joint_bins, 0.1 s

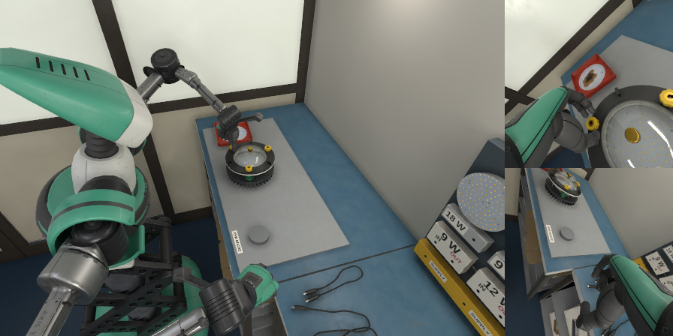R joints 100 116 -74 126 120 -68 -36, 362 -381 955, 1 0 -100, 71 70 1, 30, tips 16 16 107, 16 78 107, 6 43 74, -10 40 66, -21 39 60. L joints 134 45 -119 118 87 -107 149, 462 236 910, 1 0 -100, -10 -100 0, 31, tips 15 -24 124, 24 -70 125, 6 -70 125, -10 -41 66, -22 -39 59. Torso joints 168. Base. Camera 296 -664 1605, 19 72 -67, 96 -27 -1

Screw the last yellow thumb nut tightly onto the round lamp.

128 128 128 128 128 128 128 79 128 128 128 128 128 128 128 128 128 128 128 128 128 128 128 127 125 127 121 136 126 139 83 128 128 128 128 128 128 128 128 128 128 128 128 128 128 128 128 128 128 128
